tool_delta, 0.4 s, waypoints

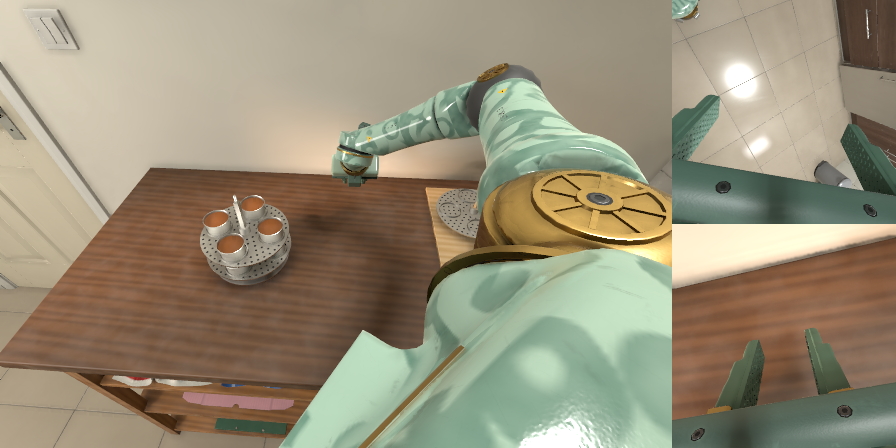R 50 525 683, 4 82 57, 100 -1 -5, 38. L -372 280 -64, -13 86 -50, -56 -48 -68, 110. Base. Head -53 46. Camera 608, 0 72 70, 100 0 0

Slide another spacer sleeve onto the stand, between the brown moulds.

R511515517492507511500 L500500500 B500500500
